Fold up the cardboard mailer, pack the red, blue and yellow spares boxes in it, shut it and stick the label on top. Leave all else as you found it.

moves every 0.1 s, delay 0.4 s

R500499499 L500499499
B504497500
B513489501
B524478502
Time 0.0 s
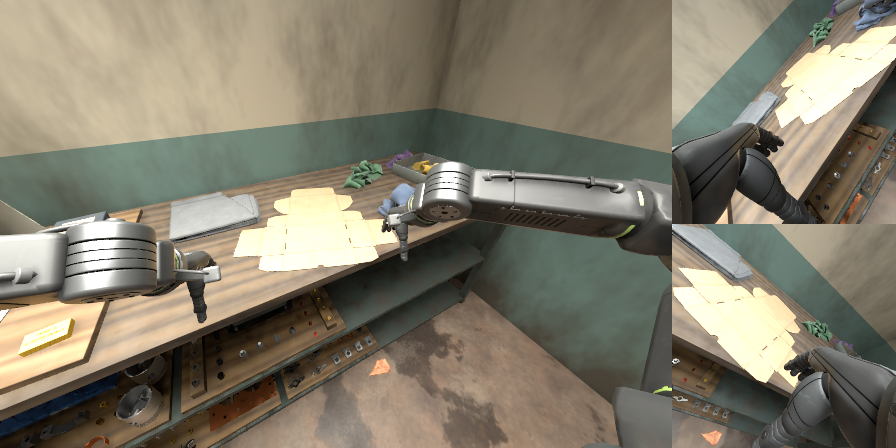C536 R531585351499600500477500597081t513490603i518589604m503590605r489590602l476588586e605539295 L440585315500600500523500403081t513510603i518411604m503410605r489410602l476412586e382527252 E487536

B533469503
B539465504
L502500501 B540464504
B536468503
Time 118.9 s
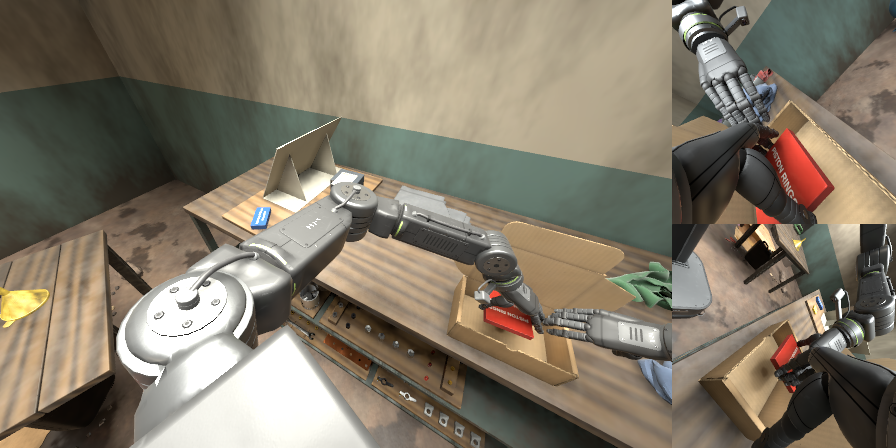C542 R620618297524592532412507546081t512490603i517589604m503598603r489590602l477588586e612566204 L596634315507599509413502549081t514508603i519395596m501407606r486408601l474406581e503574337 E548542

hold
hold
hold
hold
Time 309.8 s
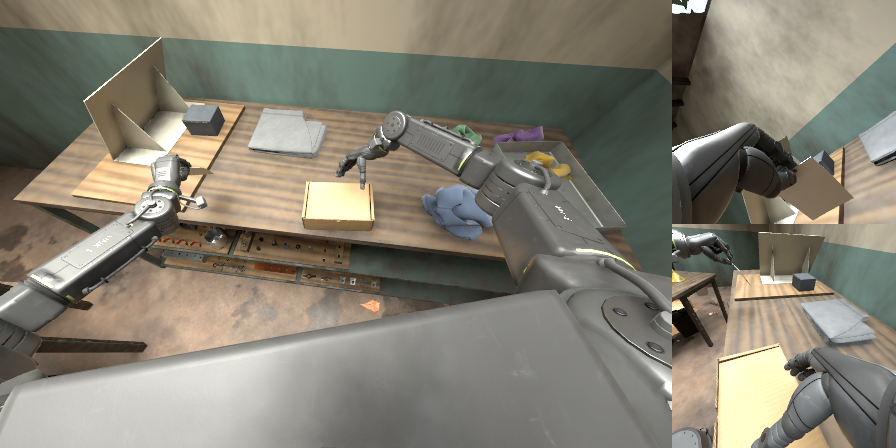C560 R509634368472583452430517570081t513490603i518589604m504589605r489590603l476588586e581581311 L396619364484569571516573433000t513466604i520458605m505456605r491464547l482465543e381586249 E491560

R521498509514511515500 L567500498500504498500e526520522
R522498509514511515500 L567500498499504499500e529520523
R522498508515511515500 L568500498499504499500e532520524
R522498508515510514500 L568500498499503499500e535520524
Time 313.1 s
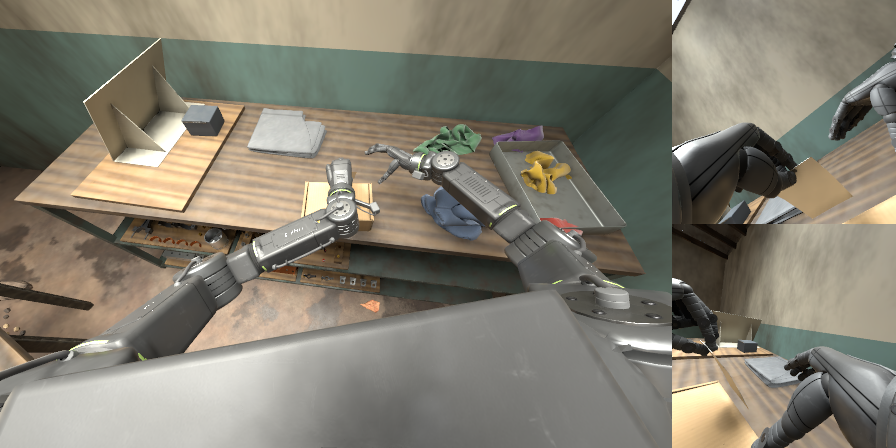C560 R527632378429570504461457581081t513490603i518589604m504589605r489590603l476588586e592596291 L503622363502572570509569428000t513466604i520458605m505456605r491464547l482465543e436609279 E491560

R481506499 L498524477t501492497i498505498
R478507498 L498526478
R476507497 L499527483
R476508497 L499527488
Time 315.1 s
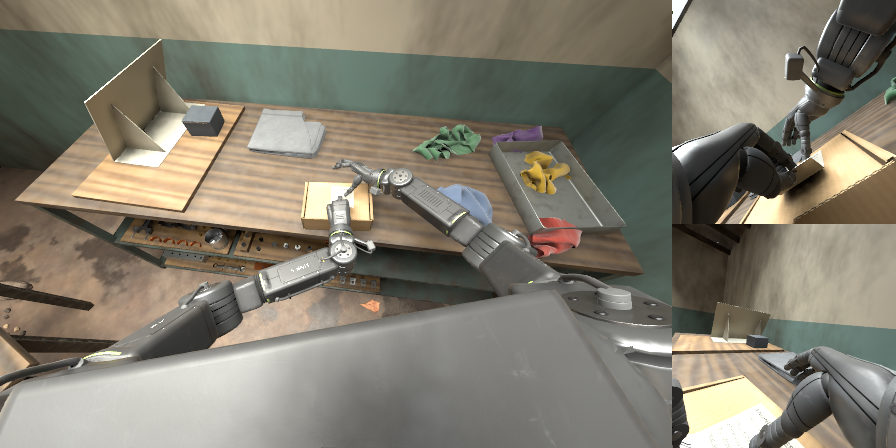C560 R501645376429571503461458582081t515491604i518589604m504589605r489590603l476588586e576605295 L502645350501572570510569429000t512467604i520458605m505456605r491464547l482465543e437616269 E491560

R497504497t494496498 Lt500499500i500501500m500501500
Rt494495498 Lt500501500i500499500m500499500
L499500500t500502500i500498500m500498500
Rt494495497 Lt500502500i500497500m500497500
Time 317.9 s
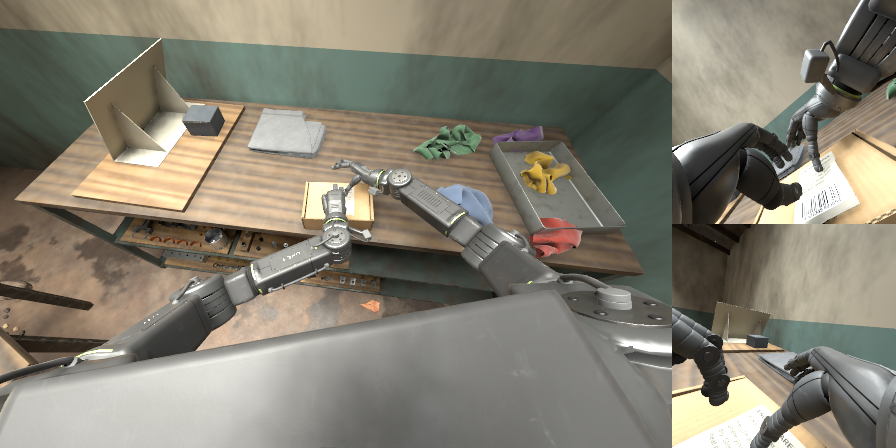C560 R501646376429570503461457582081t514491603i518589604m504589605r489590603l476588586e576605295 L499641355501578563510563423026t513480604i520441605m505441605r492466555l482467550e434614271 E491560

R500502505 L500512494494497500500
R501502511 L499508488497501500500t500504501
R501501515 L499505485499505500500t499509502
R501501517t492498499 L499503483500506500500t498513503
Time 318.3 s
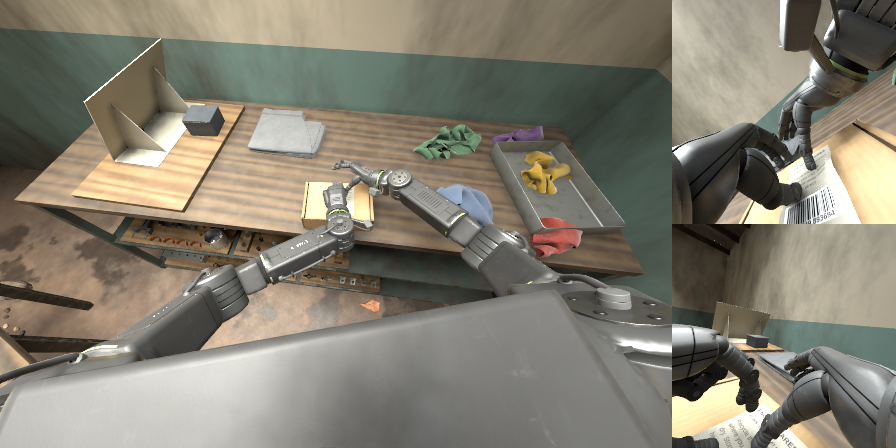C560 R501646376429570503461457582081t515492602i518589604m504589605r489590603l476588586e576605294 L499647361497582557515557419024t513478604i520441605m505441605r492466555l482467550e440613275 E491560

R501500516 L499502482500506500500t497516503
R501500514 L500502483500506500500t497516503
Rt491502500 Lt497516502
R500501504 L499503494t498516502
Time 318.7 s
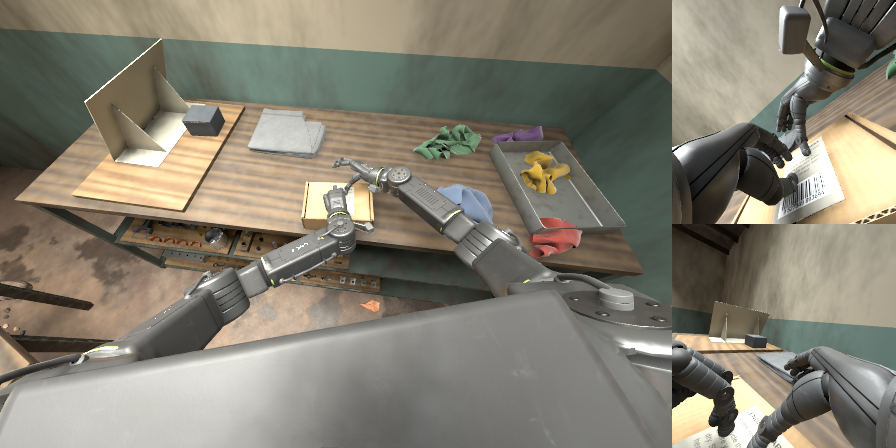C560 R501646380429570503461457582081t517487600i518589604m504589605r489590603l476588586e573605296 L499649357498584554514554417017t514471602i520441605m505441605r492466555l482467550e440614274 E491560

Lt498517502
Rt492502501 Lt498518502
R500501500 Lt497519502
R500500500 L499502498t497521501i500499500m500498500
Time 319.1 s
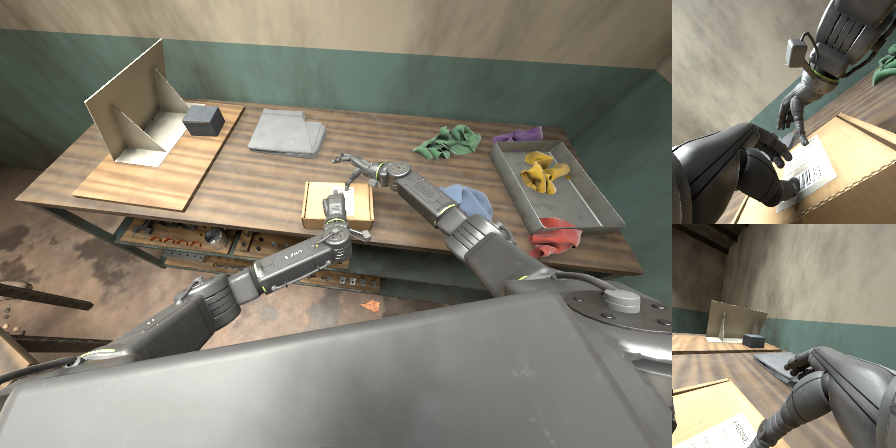C560 R501646384429570503461458582081t516485599i518589604m504589605r489590603l476588586e569604300 L499649353501584554510554416021t513475603i520441605m505441605r492466555l482467550e436615271 E491560

R502492501t491503501 L499494496t497529500i500493500m500493500
R505480503 L499482493t497537497i500488500m500488500e492497503
R513467503 L491469488500500500500t498541494i500484500m500484500
R522459500t502502502 L481460483502500498500t499535491i500483500m500483500
R532460496t504502503e539480497 L469458480503500497500t501510497i500485500m500482500e469506477
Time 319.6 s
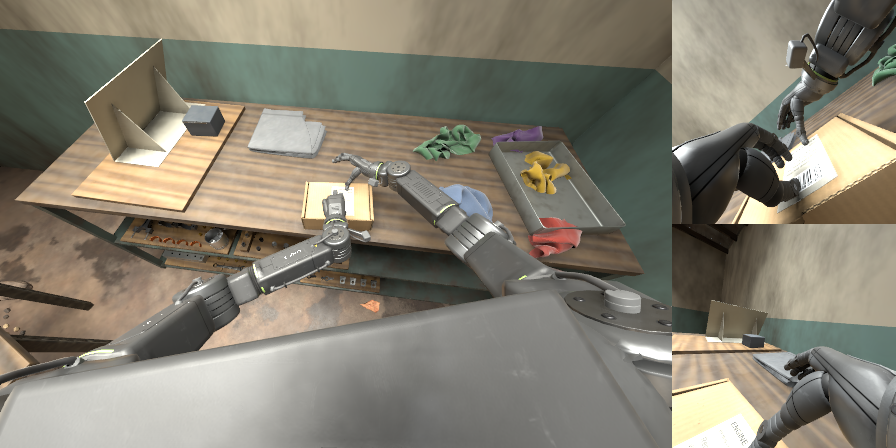C560 R501646384429571503461458582081t516484599i518589604m504589605r489590603l476588586e568604300 L499648353501584554510554416024t513477604i520440605m505440605r492466555l482467550e435615271 E491560

R538464492t504502502 L459462479504500496500t502495502i500489499m500486500e467509466
R541470490 L452467479505500496500t501493503m500492500
R543475489 L448471480506500495500t500494503i500496499
R544479489 L446475481506500495500t500496502
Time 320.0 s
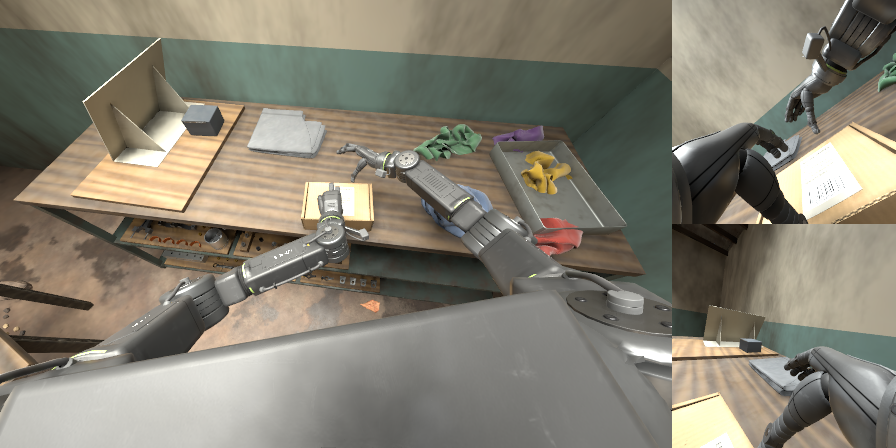C561 R508634384429570504461457581081t510489602i518589604m504589605r489590603l476588586e579599299 L494636347503584555510554417081t512518600i520418606m505418605r492466555l482467550e427614268 E491560

R544482488 L445479481506500495500
R532487490 L459484485505500496500
R517493493 L477491491e478490488
L491496496e491495498
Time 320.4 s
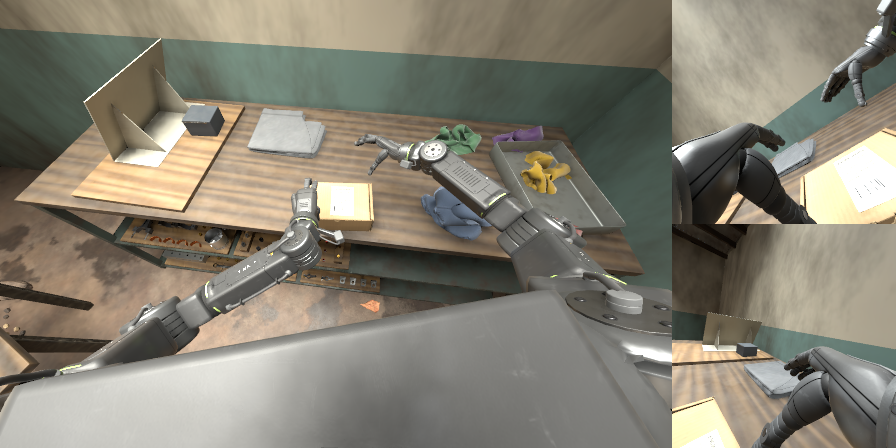C560 R521626382429570504462456581081t512489603i518589604m504589605r489590603l476588586e589594297 L480627342507581559513558419081t512512603i520411604m505410605r492466555l482467550e417616259 E491560

hold
hold
R500499499
hold
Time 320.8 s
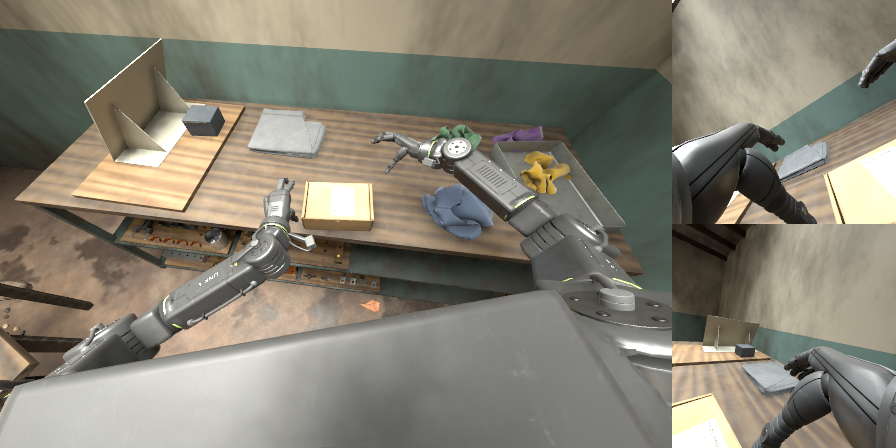C560 R531622380429570504461456581081t512489603i518589604m504589605r489590603l476588586e597591292 L468622338511577563515561422081t513510603i520411604m505410605r492466555l482467550e404612251 E491560

hold
hold
hold
hold
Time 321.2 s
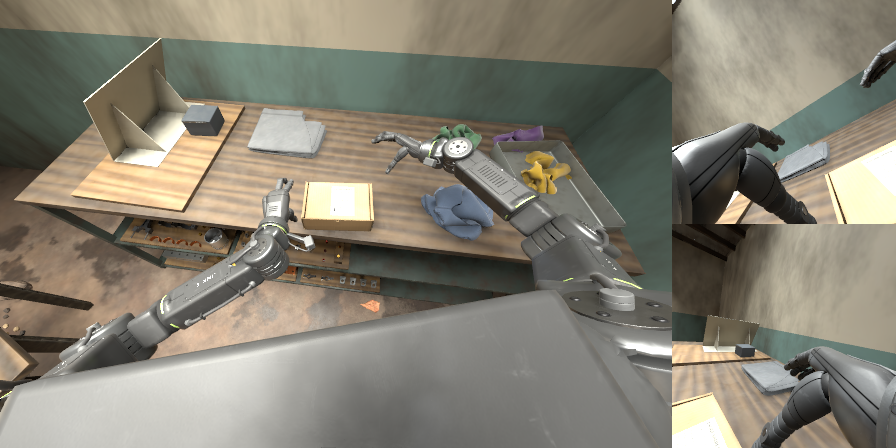C560 R531622380429570504461457581081t512489603i518589604m504589605r489590603l476588586e597591291 L468622338510577563515561422081t513510603i520411604m505410605r492466555l482467550e403611251 E491560

hold
hold
hold
hold
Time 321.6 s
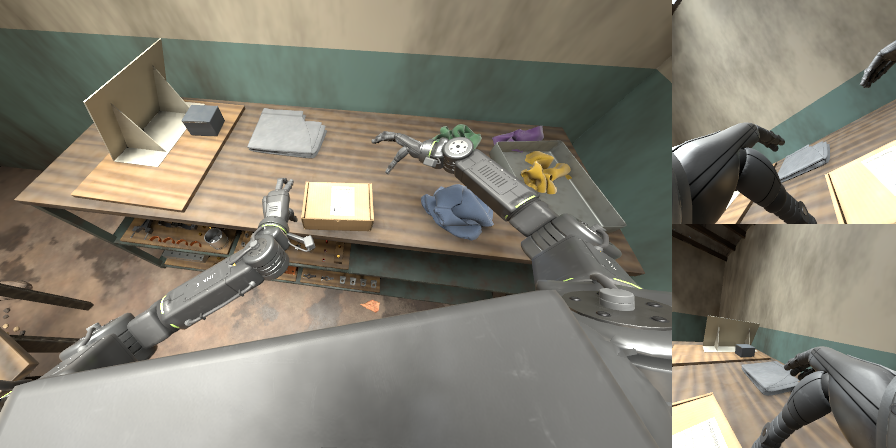C560 R531622380429570504461457581081t512489603i518589604m504589605r489590603l476588586e597591292 L468622338510577563515561422081t513510603i520411604m505410605r492466555l482467550e403611251 E491560

hold
hold
hold
hold
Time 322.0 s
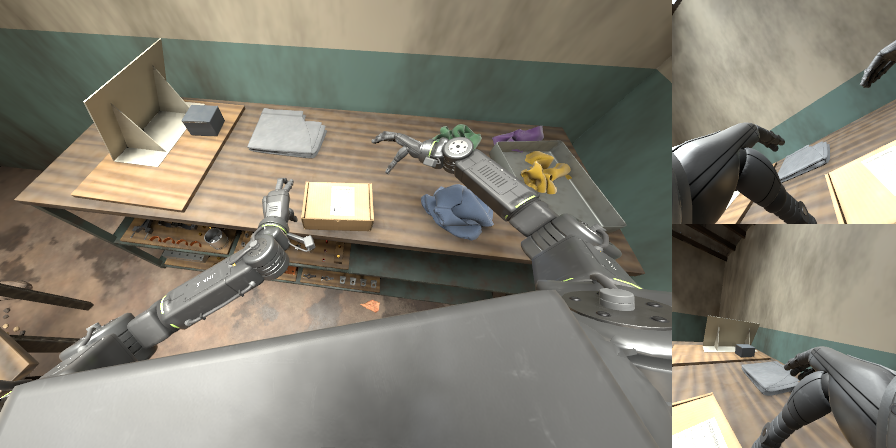C560 R531622380429570504461457581081t512489603i518589604m504589605r489590603l476588586e597591292 L468622338510577563515561422081t513510603i520411604m505410605r492466555l482467550e403611251 E491560

done
